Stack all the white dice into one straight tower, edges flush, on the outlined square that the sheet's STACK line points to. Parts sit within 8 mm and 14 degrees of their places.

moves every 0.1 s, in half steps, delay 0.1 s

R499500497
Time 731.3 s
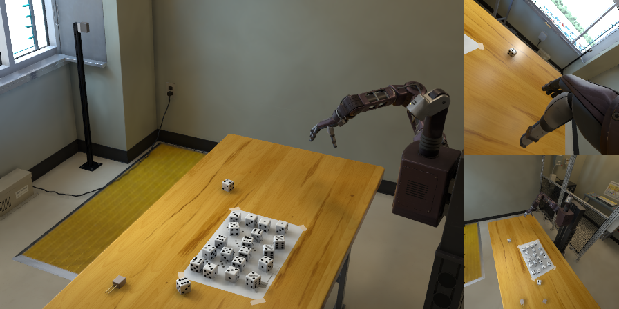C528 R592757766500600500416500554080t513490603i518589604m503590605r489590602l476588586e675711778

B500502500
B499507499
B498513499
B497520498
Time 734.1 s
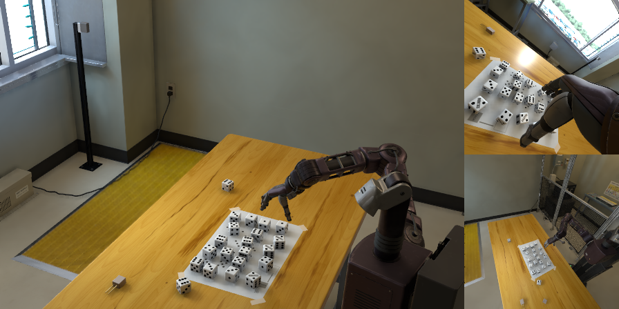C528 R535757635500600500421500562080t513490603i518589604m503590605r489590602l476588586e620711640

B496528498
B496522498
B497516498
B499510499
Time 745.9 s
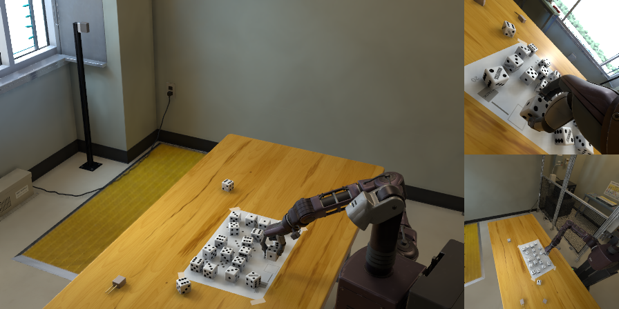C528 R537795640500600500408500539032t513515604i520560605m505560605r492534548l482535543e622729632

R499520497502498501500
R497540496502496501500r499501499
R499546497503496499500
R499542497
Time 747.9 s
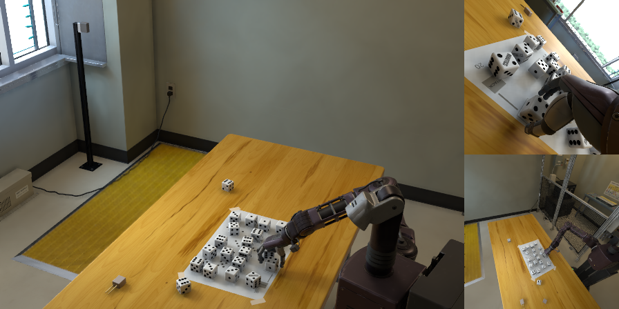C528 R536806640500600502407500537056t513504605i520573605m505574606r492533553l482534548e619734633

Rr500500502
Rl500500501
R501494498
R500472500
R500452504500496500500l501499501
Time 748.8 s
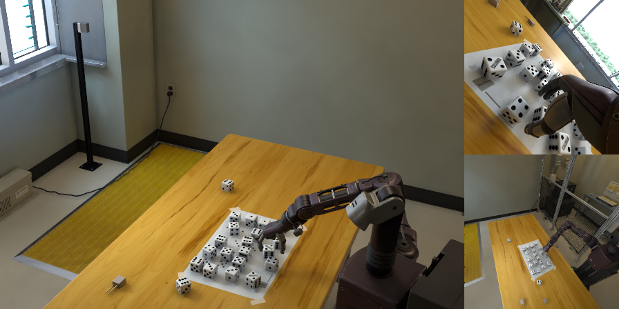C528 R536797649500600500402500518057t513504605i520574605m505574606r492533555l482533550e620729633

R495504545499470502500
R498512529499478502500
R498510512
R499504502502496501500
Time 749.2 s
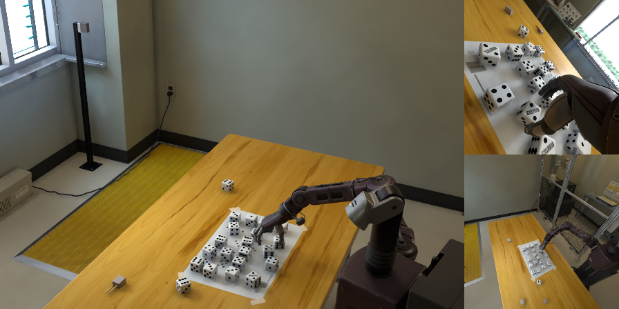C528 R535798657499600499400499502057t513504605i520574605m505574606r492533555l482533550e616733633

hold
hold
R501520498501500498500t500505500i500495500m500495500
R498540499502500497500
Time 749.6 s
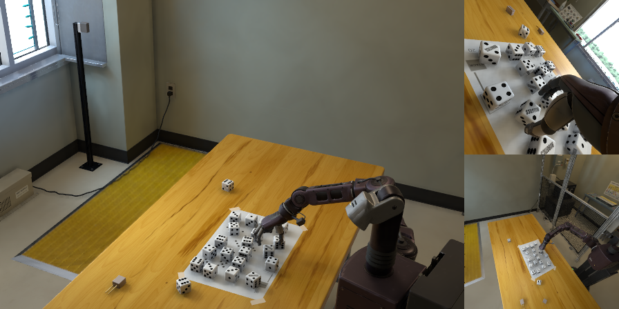C528 R535800657499600500400499501055t513505605i520573605m505573606r492533555l482533550e616734633

R498538499t500505500i500495500m500495500
R499524497t500504500i500495500m500495500
Rt500504500i500495500m500494500
R499502497t500504500i500495500m500494500
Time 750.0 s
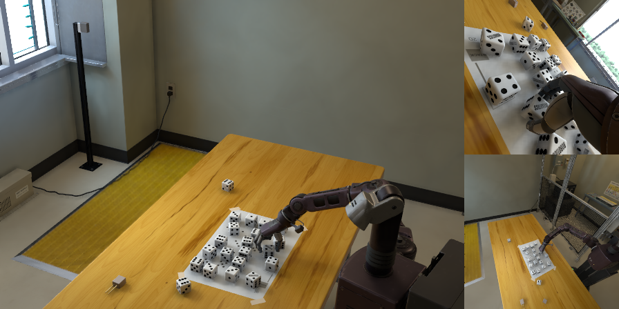C528 R535806657500600500400500501042t513511605i520566605m505566606r492533555l482533550e614737633

Rt500504500i500495500m500494500
Rt500504500i500495500m500494500
R501498498t500504500i500495500m500494500
Rt500501500i500499500m500498499
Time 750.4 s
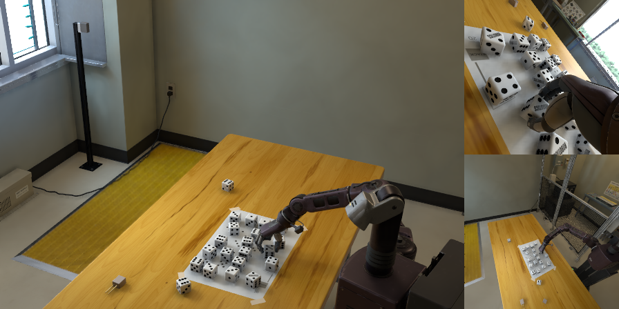C528 R535806657500600501400500502035t513513605i520561606m505560606r492533555l482533550e614737633

Rt500508499i500498499m500497498l500500499
Rt501514498i499496499m500495498r500500498l500500498
R499494497t501517497i499494499m500493498
R499474497i499493499r500500497l501500498
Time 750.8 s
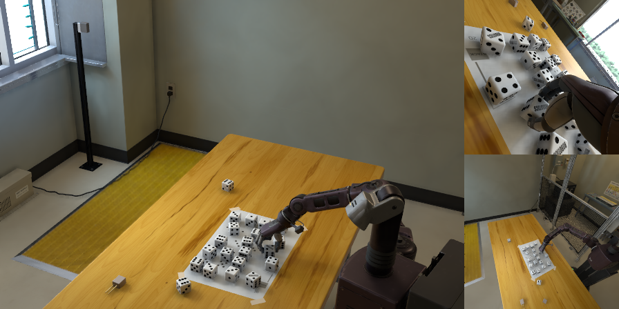C528 R535806657500600501400500502033t513515605i520561605m505560606r492533554l482533548e614737633

R500450496i499491498m500490497l501501498
R501430487500506500500r500500498
R502424476500514500500r500500498l500500498
R504450461501524498500
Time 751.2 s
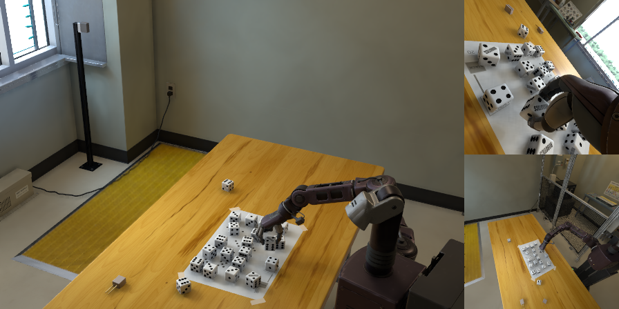C528 R535793655500600501400500506032t513515605i519560605m506560605r492533551l483533546e618731633

R506480448499532497500t500516497i500493499m499492498r500500498l500500498
R505498443498534499500
R504504445499532502500
R501512457499526502500i499492498m500491497r500501498l500501499
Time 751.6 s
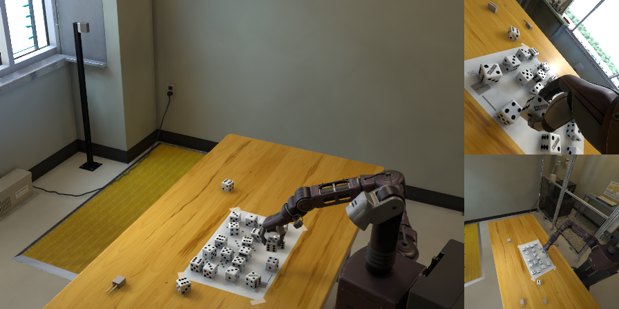C528 R536791643501600501405501530032t513515605i520560605m505560606r492533549l482533544e622728632

R501520470500518500500
R500516484
hold
hold
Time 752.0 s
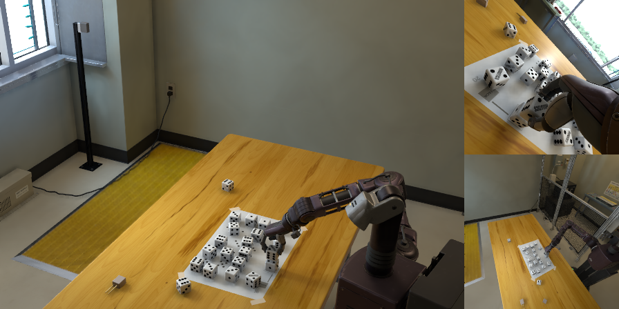C528 R537794640501600500407501538032t513515605i520560605m505560606r492534548l482534544e622729632

Rt501516496r500501499l500501499
R498500499500502500500
R498506499
R498512499500504500500
R499512497t502516497r499501500
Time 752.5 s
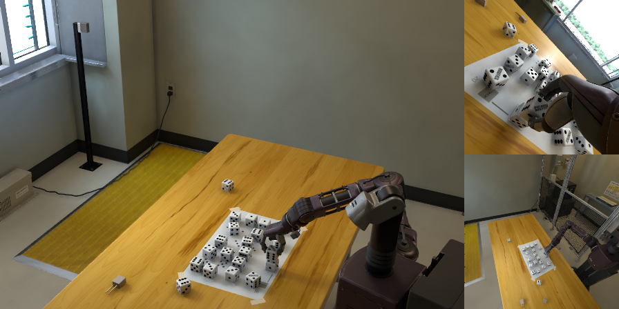C528 R536795640501600500408501539032t513515604i520560605m505560606r492535547l482535543e621729632

R499508497
hold
hold
hold
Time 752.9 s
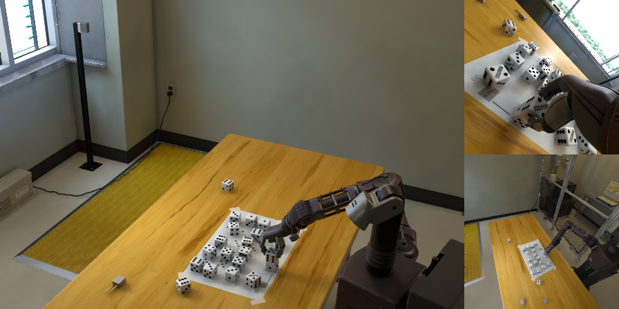C528 R536797640501600500408501540032t513514604i520560605m505559606r491536547l482535543e621730632

Rt500508499i500496499m500496499
Rt499500500i500499500m500499500
Rt500498500i500502500m500502500
R499500497t500496500i500505500m500504500
Rt500491500i500512500m500513500r500500501l500500501
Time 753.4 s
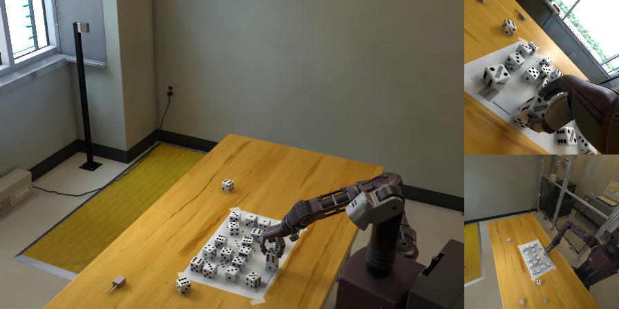C528 R536797640501600500408501540036t513512604i520561605m505561606r491536547l482535543e621730632

Rt500490500i500512500m500513500r501497503l501497503
Rt500495500r500499505l500499503
Rm500503499r500499503l500499505
Rt500501500r500500502
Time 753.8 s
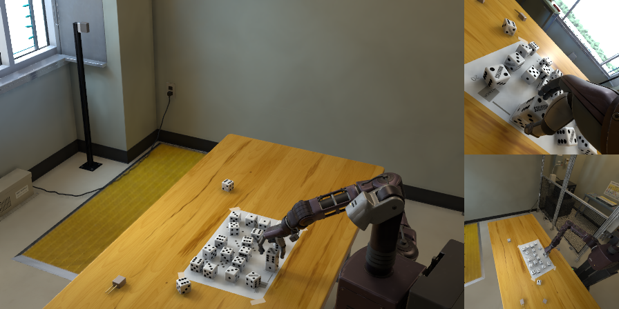C528 R536797640501600500408501540057t513504604i520573605m505574606r492534551l482534546e621730632

Rr500500502l501499503
Rl501499502
R501498498r500500502
R501486498r500500502
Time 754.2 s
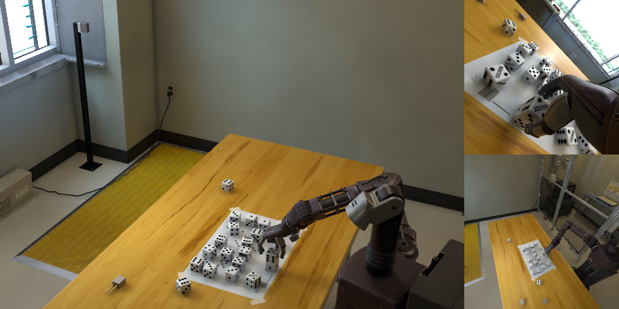C528 R536797640501600500408501540057t513504604i520574605m505574605r492534553l482533550e621730632

R498464499
R487454515500496500500
R469460542500490500500r500500501
R453476563500486500500
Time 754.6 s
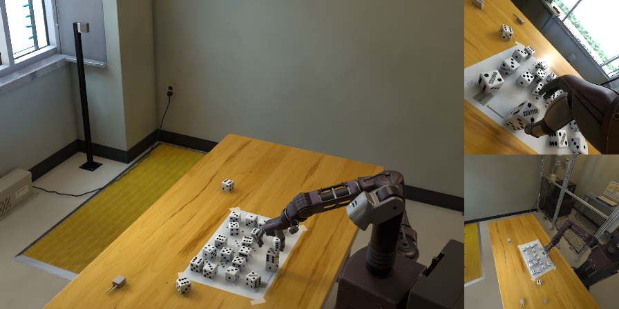C528 R533789644501600500407501537057t513504604i520574605m505574605r492534555l482532550e619727632

R445498574500484500500
R446520575502484501500
R446534575502484501500
R456540562502486501500
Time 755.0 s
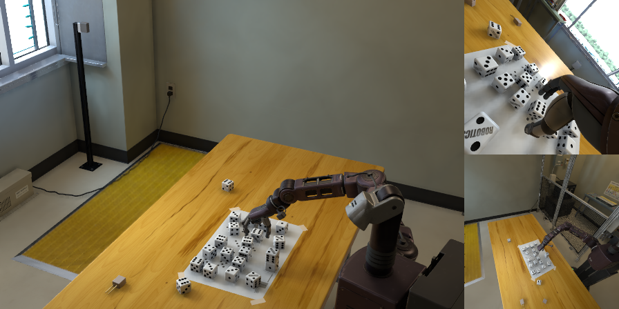C528 R522792661501600500403501525057t513504604i520574605m505574605r492534555l482532550e604731633

R469542542502492501500
R486532522502496501500
R496516507
hold
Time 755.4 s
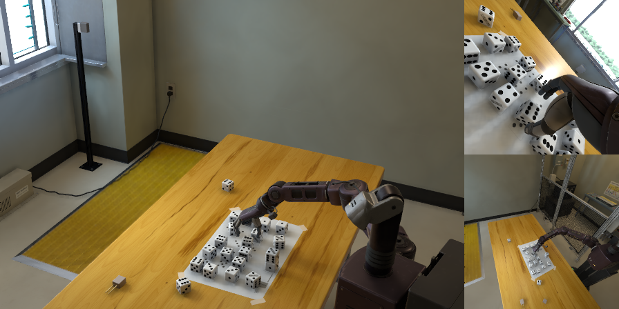C528 R517799667501600500402501520057t513504604i520574605m505574605r492534555l482532550e596737633

hold
R499518497t500505500i500495500m500495500
R498536499501500503500
R498536499t500505500i500495500m500495500
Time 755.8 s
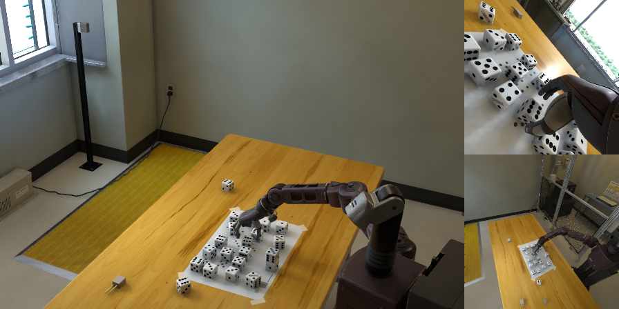C528 R517803667500600500402500520050t513508605i520570605m505570605r492534555l482532550e595740632

R500524496t500505500i500495500m500495500e494508499
R500510496t500504500i500495500m500495500
Rt500504500i500495500m500495500
Rt500504500i500495500m500495500
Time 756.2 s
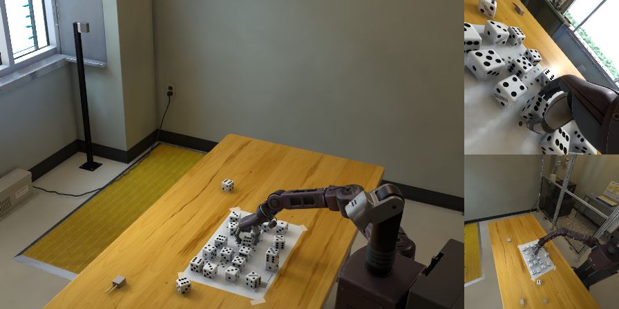C528 R517806667499600500402499520039t513513605i520564605m505564605r492534555l482532550e595741632

Rt500504500i500495500m500495500
Rt500504500i500495500m500495500
Rt500502500i500499500m500499500
Rt500509498i499498499m500498499r500500499l500501499
Rt501515497i499495499m500495498r500500497l500500498
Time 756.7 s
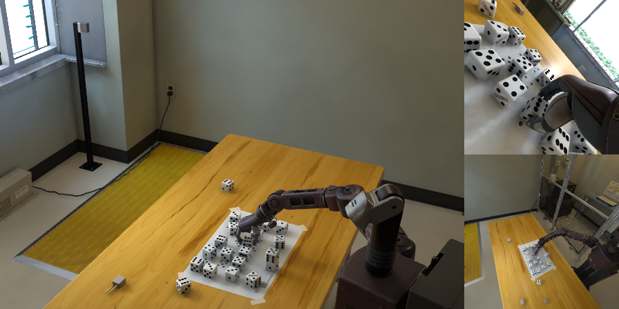C528 R517806667499600500402499520035t513514605i520561605m505561605r492534555l482532550e595741632

R501494498t501516497i499493499m500494498l501500498
R501476498i499491499m499492498l501500498
R500452496r500500498l501500498
R503430490500502500500r500500498l500500498
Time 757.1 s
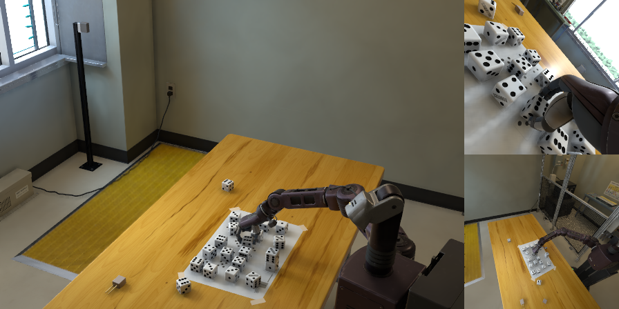C528 R517803668499600500402499520033t513516604i520561606m505561605r492533553l483533547e596738633

R509416484500504500500t501515497r500500498l500500498
R525422464500508500500
R541438443500512500500i500492498r500500498l500500498e568442501
R549456429500514500500e573452497
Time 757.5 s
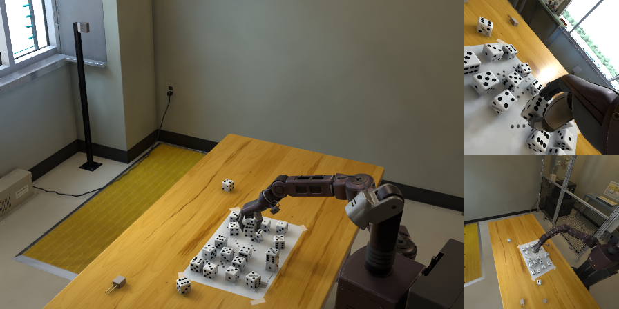C528 R521787662499600501403499525032t513516604i519561606m505561605r492533550l482533545e607727633

R552468424498516499500
R553482422498516499500r500501499l500501499
R552494424498514499500
R540510440498510499500
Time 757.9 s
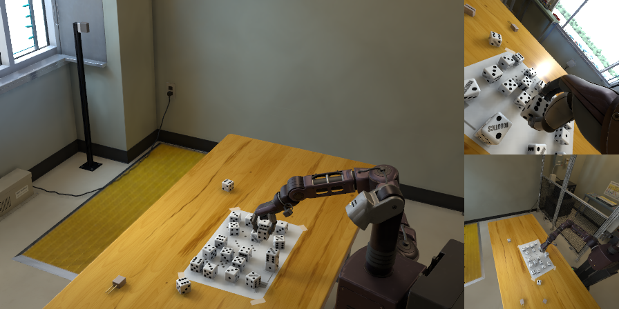C528 R532781646499600501407498536032t513516604i520561605m505561605r492534549l482533544e621724632

R523522463498506499500
R510520483r499501499l500501499
R502508492
hold
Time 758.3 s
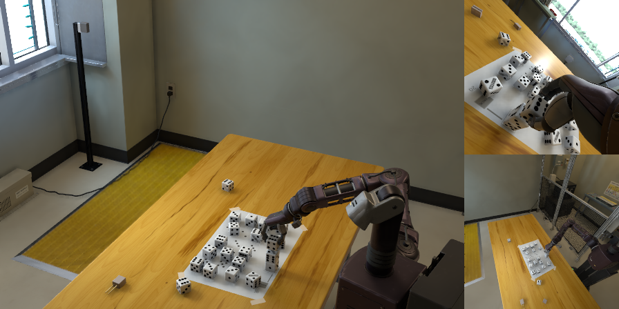C528 R537785640499600500408499540032t513516604i520561605m505561605r492535548l482534543e624725631

hold
R499506497t500515497r500501499
R499514497
R501512498
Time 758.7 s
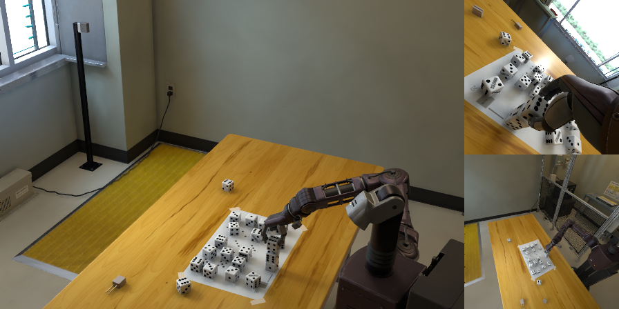C528 R537786639499600500408499540032t513516604i520561605m505561605r491535547l482535543e624726631

R501508498
hold
hold
hold
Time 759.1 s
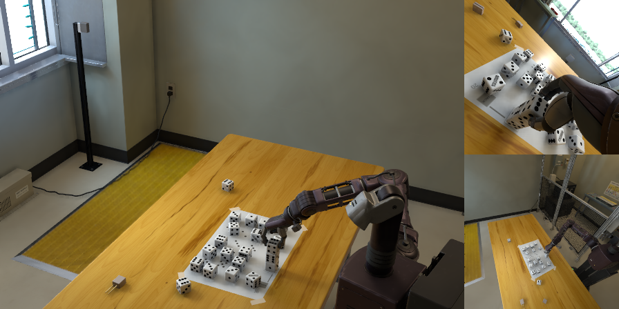C528 R537787639499600500408499540032t512516604i520561605m505561605r491536547l482535542e624726632

Rt501508499i499496499m500496499
Rt501500500i500499500m500499500
Rt500498500i500502500m500502500
Rt500496500i500504500m500505500
Rt500491500i500512500m500512500r500500501l500500501
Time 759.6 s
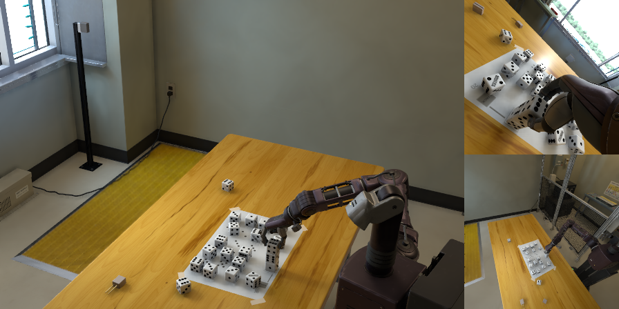C528 R537787639499600500408499540037t513513604i520563605m505563605r491536547l482535542e624726632

Rt500491500i500511500r500498505l500498504
Rt500494500r500499504l500499503
Rt500498500i500502500l501498503
Rr500500502l501500504
